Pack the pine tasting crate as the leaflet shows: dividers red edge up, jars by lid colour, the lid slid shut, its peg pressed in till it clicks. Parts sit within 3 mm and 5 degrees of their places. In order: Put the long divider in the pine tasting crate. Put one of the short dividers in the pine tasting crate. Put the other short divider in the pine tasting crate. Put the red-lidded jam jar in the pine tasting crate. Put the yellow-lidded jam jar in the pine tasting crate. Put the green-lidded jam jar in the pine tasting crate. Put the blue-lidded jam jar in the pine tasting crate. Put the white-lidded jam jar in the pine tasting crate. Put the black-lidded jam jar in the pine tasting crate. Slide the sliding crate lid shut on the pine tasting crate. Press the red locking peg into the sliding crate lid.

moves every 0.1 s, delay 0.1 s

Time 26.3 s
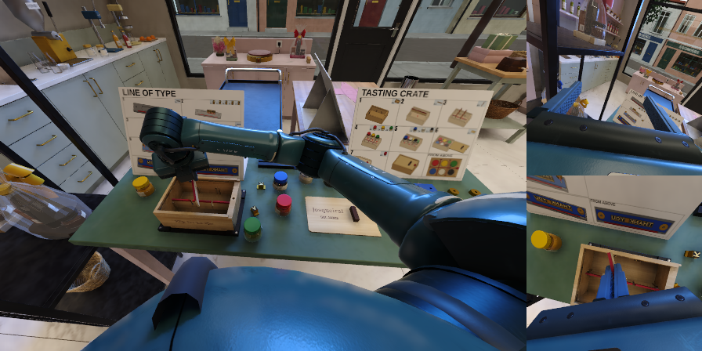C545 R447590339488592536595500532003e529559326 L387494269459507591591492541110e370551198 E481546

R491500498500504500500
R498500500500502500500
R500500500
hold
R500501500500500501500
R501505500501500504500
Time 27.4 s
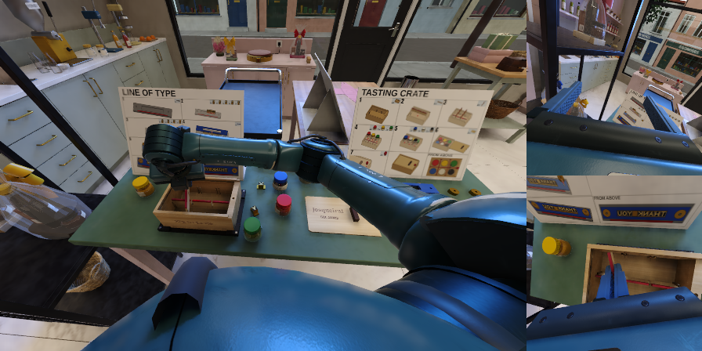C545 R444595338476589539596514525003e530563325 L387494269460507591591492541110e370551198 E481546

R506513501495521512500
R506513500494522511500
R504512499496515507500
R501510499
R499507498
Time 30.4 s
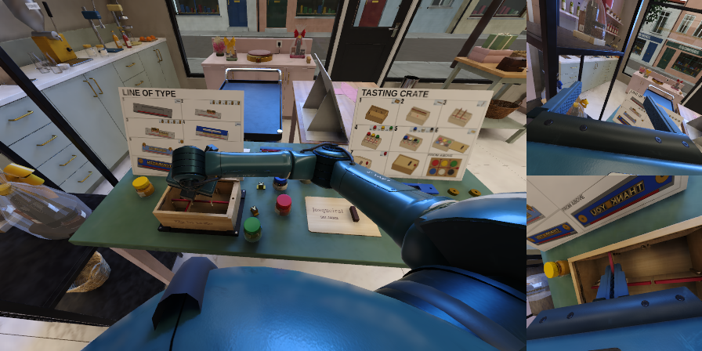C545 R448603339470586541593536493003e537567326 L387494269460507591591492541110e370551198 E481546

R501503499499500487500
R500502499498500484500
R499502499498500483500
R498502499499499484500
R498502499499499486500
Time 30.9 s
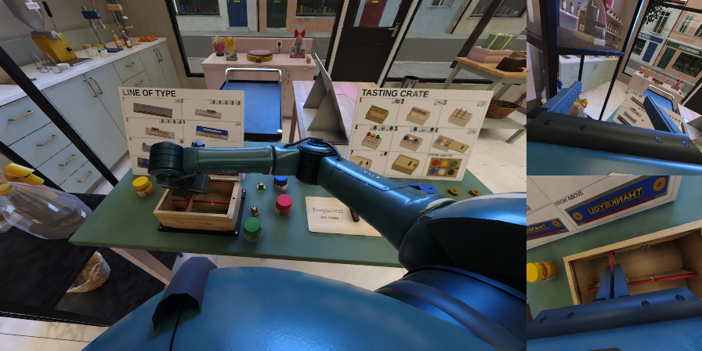C545 R447604339491591540599514492003e528562325 L387494269460507591591492541110e370551198 E481546

R498502499499500489500
hold
R499500499500500498500
hold
hold
R499504499
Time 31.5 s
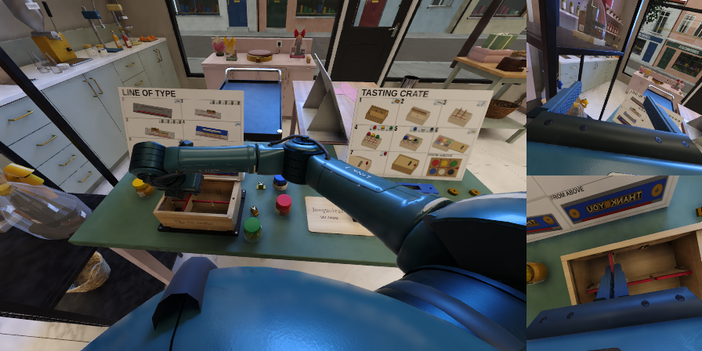C545 R446605339502592539600501492003e520559323 L387494269460507591591492541110e370551198 E481546

R500508499
R500512499
R500514499
R500511499
R500507499
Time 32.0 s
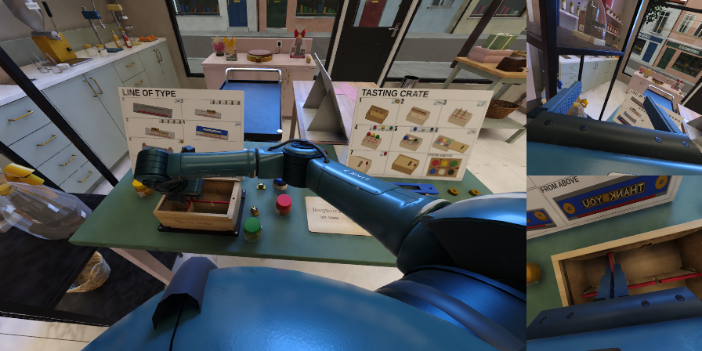C545 R446610339502592539600501492003e520561322 L387494269460507591591492541110e370551198 E481546

hold
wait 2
R500502500
R500501501500500500513
R500500501
hold
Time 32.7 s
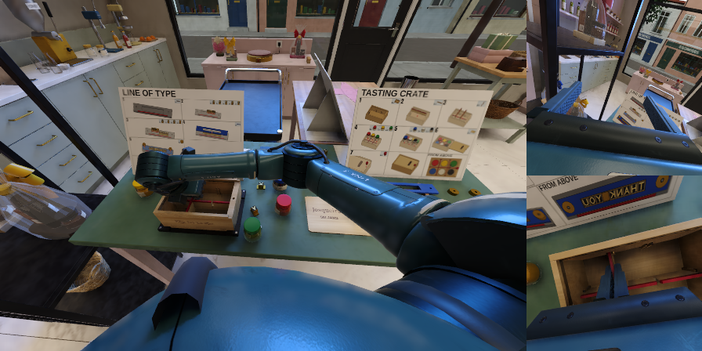C545 R446610339502591540600501492004e520562322 L387494269460507591591492541110e370551198 E481546

hold
R500499500
R500493500
R500485500
R500471500
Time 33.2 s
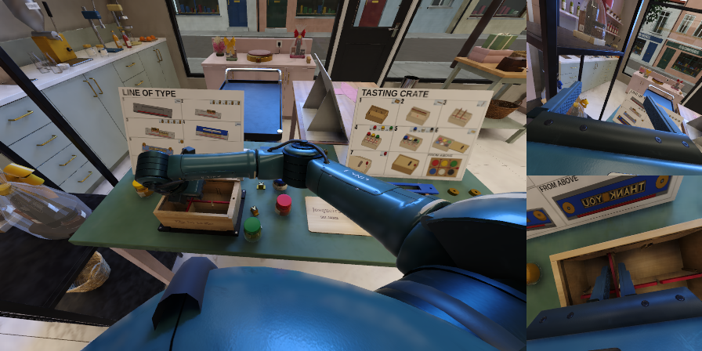C545 R446609339502592540600501492016e520561322 L387494269460507591591492541110e370551198 E481546

R502461501499499500500
R510457506499493500500
R522463513499486499500
R534479521499480499500
R542495526500475500504
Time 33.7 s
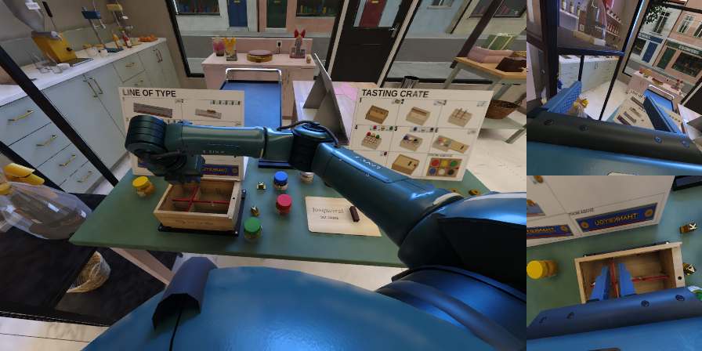C545 R451591341498592539600501502016e525553327 L387494269460507591591492541110e370551198 E481546

R545505529500472500500
R545506530500472500500
R544505531499472500500
R543505532500471500500
R541505533500471500500
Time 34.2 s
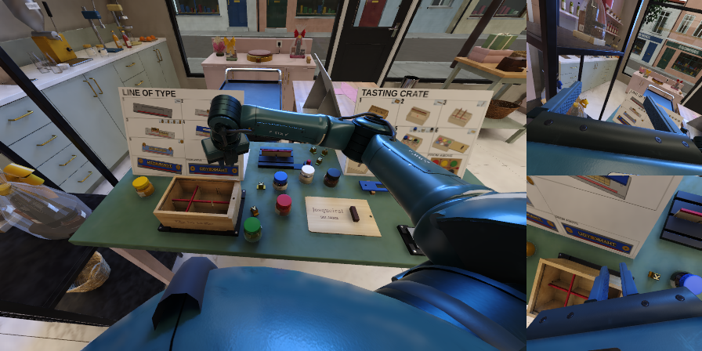C545 R473591356480592534588501548020e558553331 L387494269460507591591492541110e370551198 E481546

R540506534500472500500
R539506536500472500500
R539505537500471500500
R537505538500471500500
R536505538500472500500
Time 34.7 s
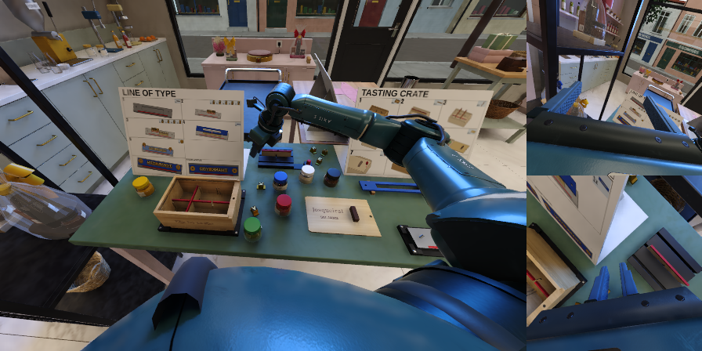C545 R495593374466592520552501585020e578552327 L387494269460507591591492541110e370551198 E481546

R534505537501474500500
R529504532501477500500
R521503523501482500500
R513502515501488499500
R506501508
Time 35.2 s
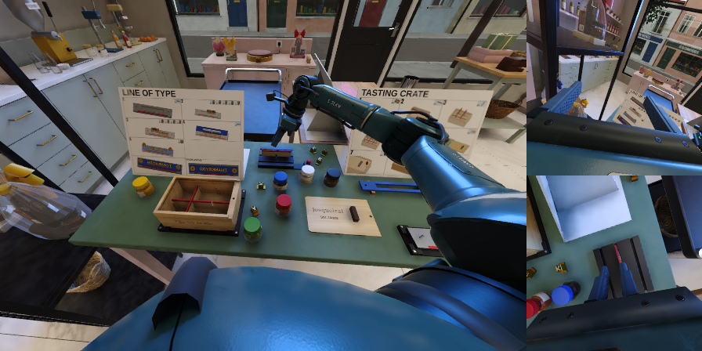C545 R511596391460592504512501599020e576551328 L387494269460507591591492541110e370551198 E481546

hold
R500501500500500500500
hold
hold
R498505500
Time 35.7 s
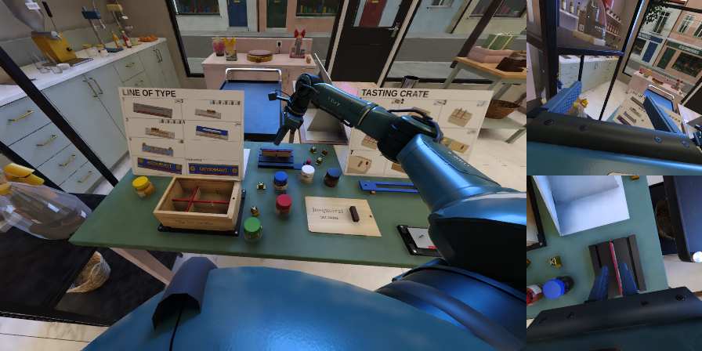C545 R512596393461592503508500600020e574551328 L387494269460507591591492541110e370551198 E481546

R496511500
R492520500
R490524501
R490525500
R491522500
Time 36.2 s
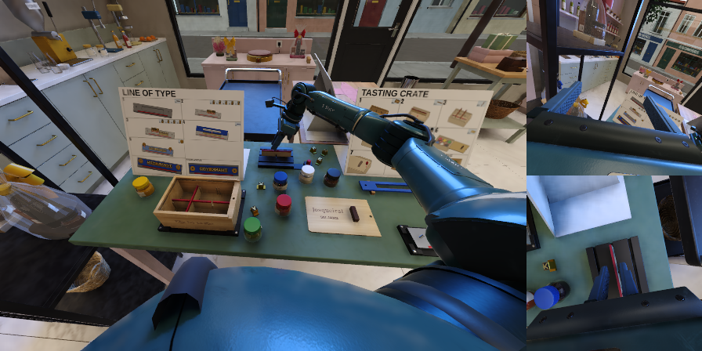C545 R509603393461592503508500600020e571554329 L387494269460507591591492541110e370551198 E481546

R492518500
R494513501
R497507501
hold
hold
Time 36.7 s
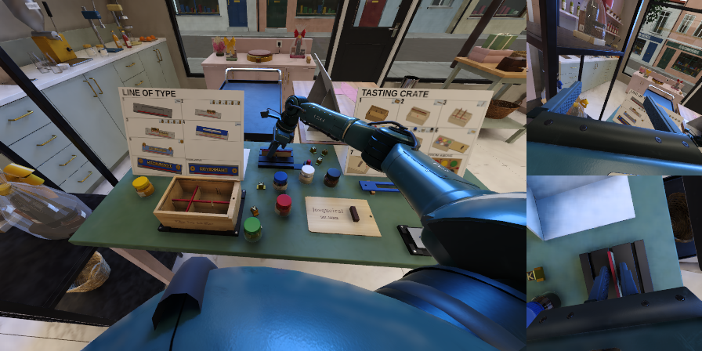C545 R506611393461592503508500600020e568557329 L387494269460507591591492541110e370551198 E481546

R500500500500500500480
hold
hold
hold
hold
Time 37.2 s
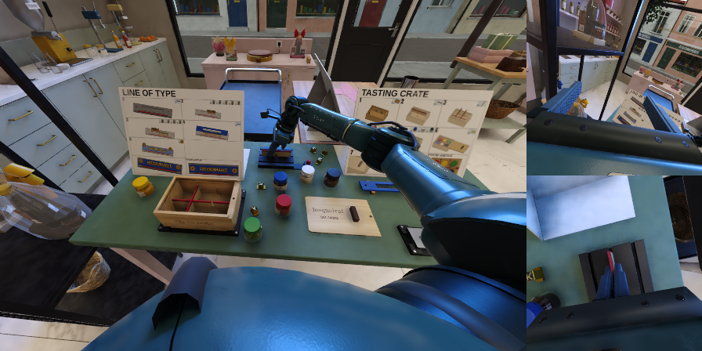C545 R506612393461592503508500600004e568557329 L387494269460507591591492541110e370551198 E481546

hold
R500494500
R500485500
R500471500
R499460497500501500500
R496456487500506500500
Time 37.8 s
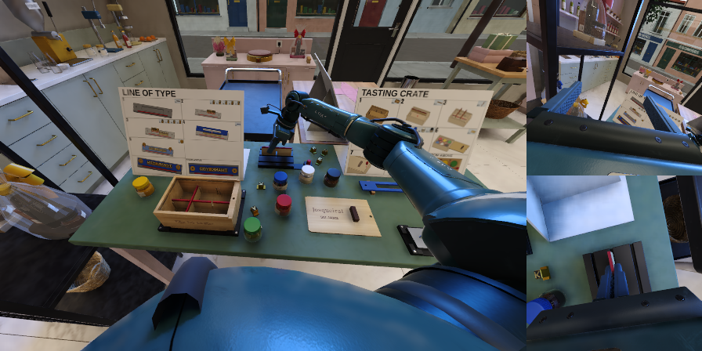C545 R506606393461592503508500600003e569555329 L387494269460507591591492541110e370551198 E481546

R493460474500512500500
R489475461500518500500
R485491453500522500500
R480500450499525500500
R477501450499526500500
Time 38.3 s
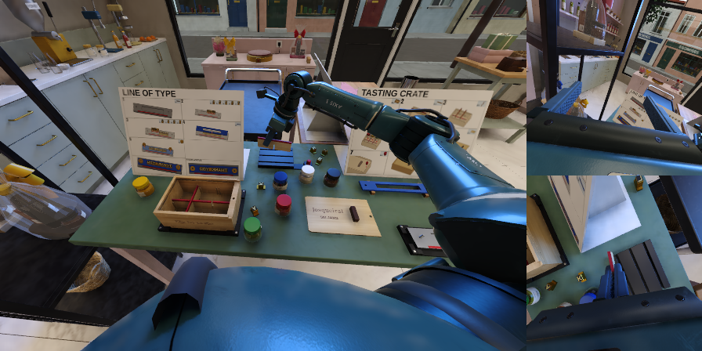C545 R501590379463592513532499595003e581550326 L387494269460507591591492541110e370551198 E481546

R472500453499526500500
R467500456500526500500
R463501460500527500500
R461501463500527500500
R458500466500526501500
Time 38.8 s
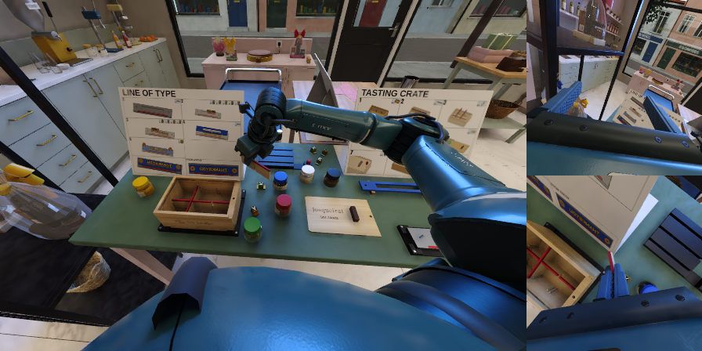C545 R486590355473592528571499570003e574551328 L387494269460507591591492541110e370551198 E481546

R456500468500526501500
R458501473500524500500
R461500478500520500500
R471500485500515500500
R482500491500509500500
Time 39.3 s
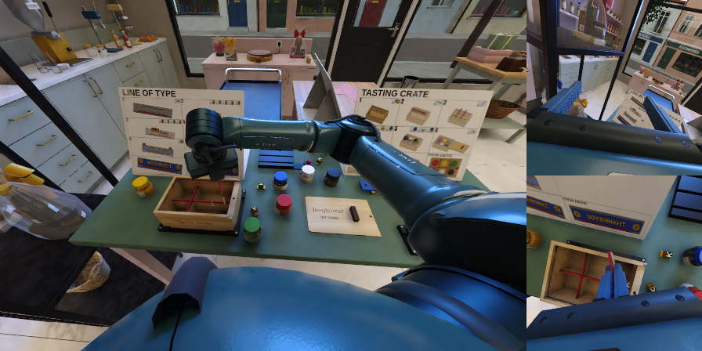C545 R464590340487592537594500534003e544553331 L387494269459507591591492541110e370551198 E481546

R492500496500504501500
hold
hold
hold
R501504499500500503500
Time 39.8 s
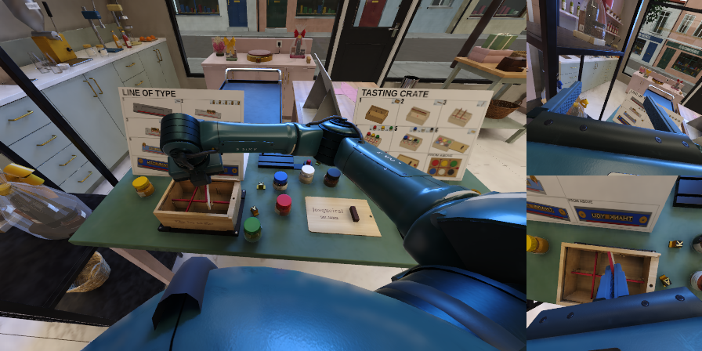C545 R459590337489592539597500526003e538553330 L387494269460507591591492541110e370551198 E481546

R502509499500501507500
R502514499500501511500
R502516500500501513500
R503515500499508513500
R505514500498516513500
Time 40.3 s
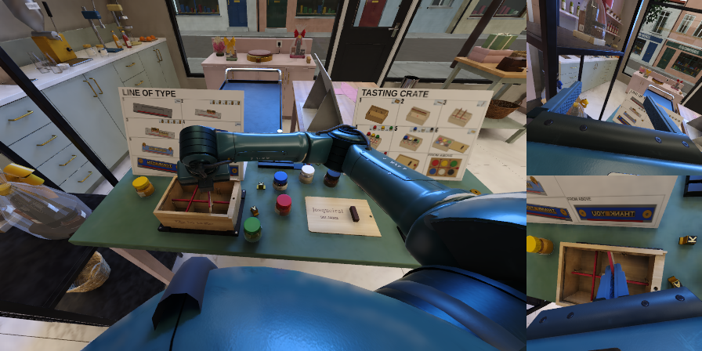C545 R460595337477589539596514525003e545559330 L387494269460507591591492541110e370551198 E481546

R506513500496521513500
R506513500495521511500
R504512500496514507500
R501508500
R500506500
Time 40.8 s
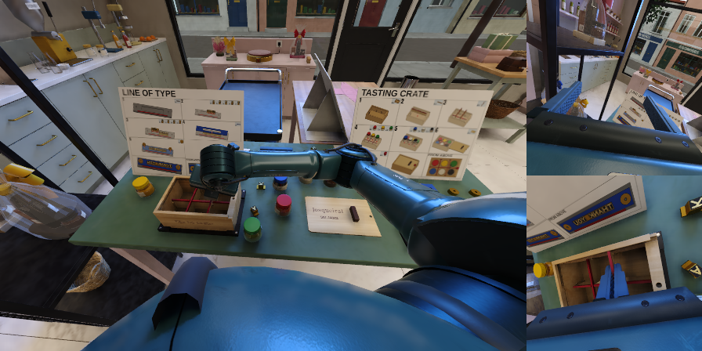C545 R463602337472586541594534494003e551568326 L387494269460507591591492541110e370551198 E481546

R501504500500500500500
R502502500
R503502499500500499500
R503502499500500496500
R503501499500500493500
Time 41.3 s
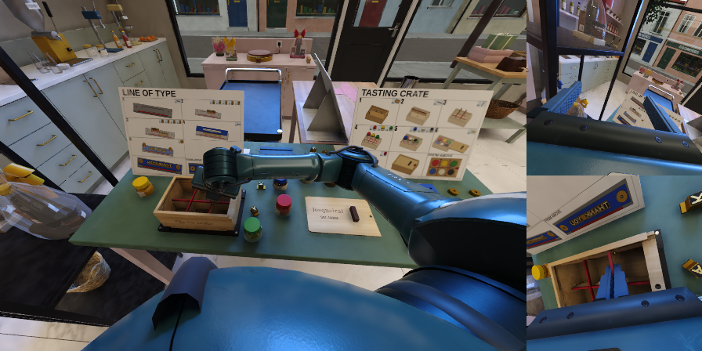C545 R463604337472587541594534493003e552569326 L387494269460507591591492541110e370551198 E481546

R502501500499500488500
R501501500499500484500
R501502499499500483500
R500502499499500484500
R500503499499500486500e477487501
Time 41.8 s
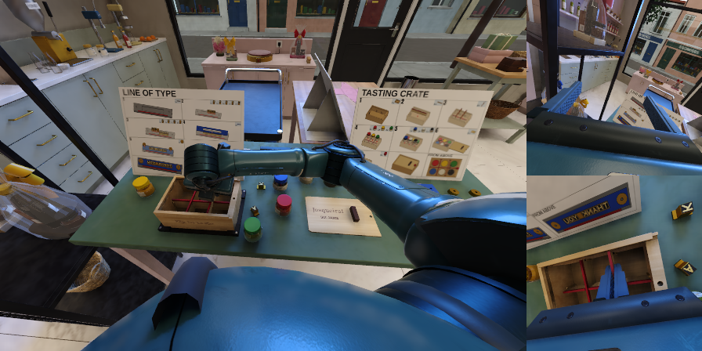C545 R463604337489591540599516493003e542565327 L387495269460507591591492541110e370551198 E481546

R499503499499500489500
R500502499499500493500
hold
hold
R501504499
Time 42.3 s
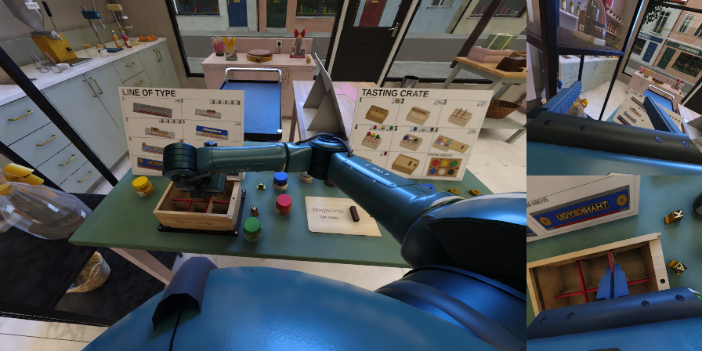C545 R462604337503592539600500493003e534561327 L387494269460507591591492541110e370551198 E481546

R501508499
R501513499
R500515499
R500512499
R500508499
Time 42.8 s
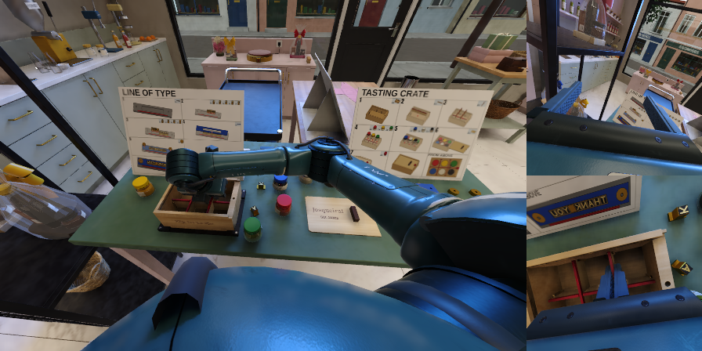C545 R462609337503592539600500493003e535563326 L387494269460507591591492541110e370551198 E481546

hold
hold
hold
R500501500500500500513
R500499500
R500495500
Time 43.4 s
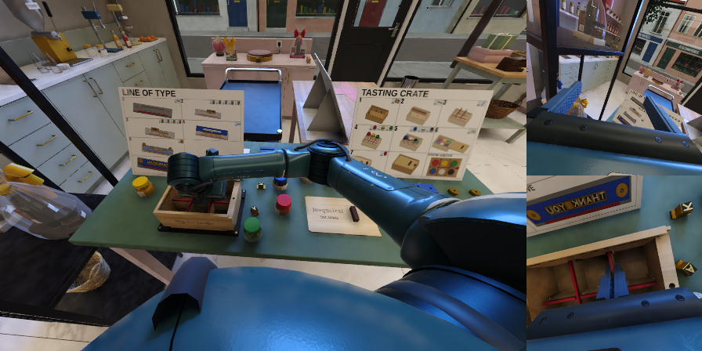C545 R462610337503592539600500493003e534564326 L387494269460507591591492541110e370551198 E481546

R500487501e500489504
R500475501e499475508
R501465500e499468509
R506457498499500500500e503460510
R513457496e512452511
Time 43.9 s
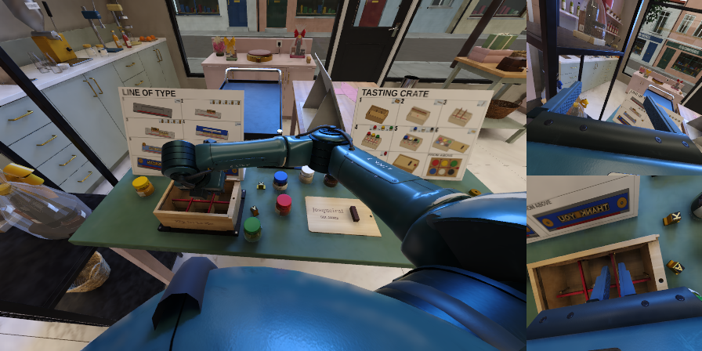C545 R462601337503592540600500493016e534556329 L387494269460507591591492541110e370551198 E481546

R528470494498500500500e526457510
R543486492497500500540e539476507
R551498490497500500540e547493504
R551504490497499500540e550501501
R551505490496499500536
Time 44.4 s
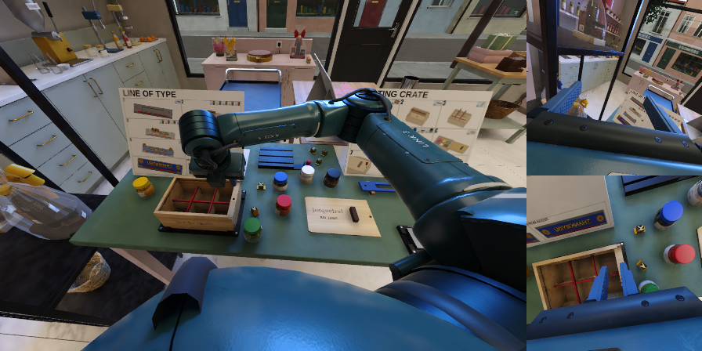C545 R478589334502593537600500493026e549541333 L387495269460507591591492541110e370552199 E481546

R552505490
R552506490497500500500
R551509490496500499500
R544514494
R534518498498500500500
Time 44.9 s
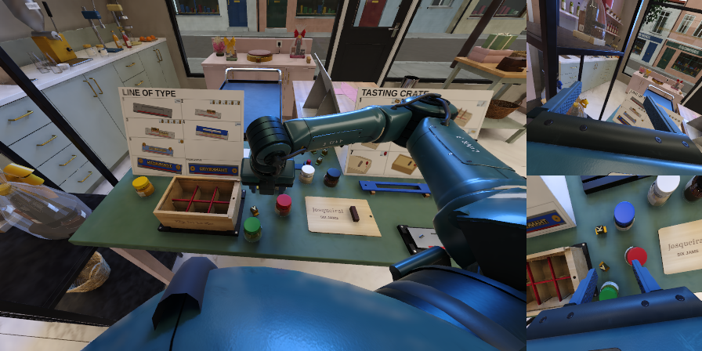C545 R505591328501595531600500494062e577542329 L387494269460507591591492541110e370551198 E481546

R520518501
R509514502
R502508502
hold
hold
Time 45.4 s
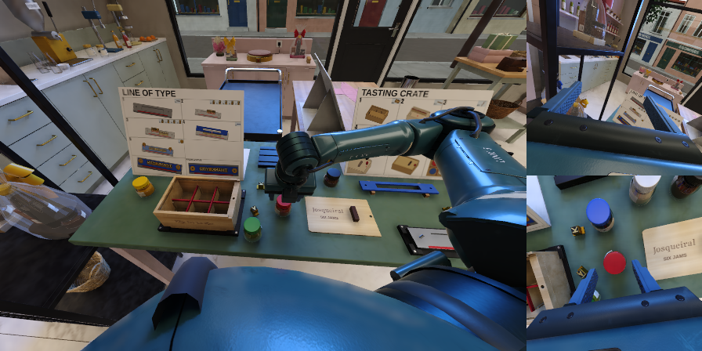C545 R515599328501596530600500494062e588545324 L387494269460507591591492541110e370551198 E481546

hold
R500507500
R501513500499499499500
R501515501
R500513503
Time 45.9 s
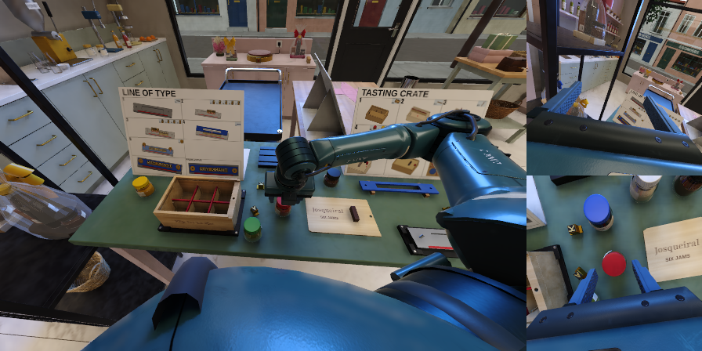C545 R515602328502596529600500495062e588546323 L387494269460507591591492541110e370551198 E481546

R500509502
hold
hold
R500499500500500500460
R500500500500500500460
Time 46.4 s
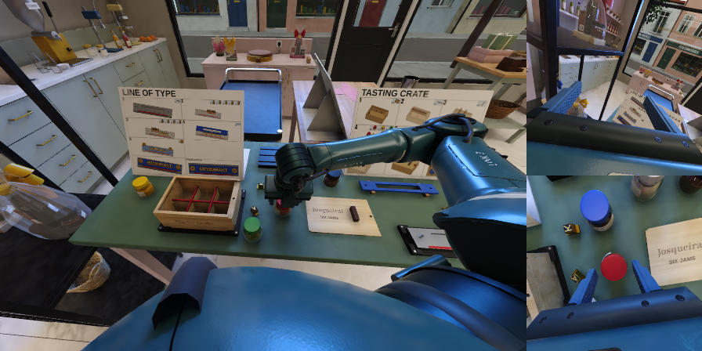C545 R515605329502596529600499495061e588548323 L387494269460507591591492541110e370551198 E481546

R500500501500500500460
R500501500500500500460
R500501500500500500490
R500501500500500500490
R500500500500500500490
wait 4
R500494500
R500487500e501491501
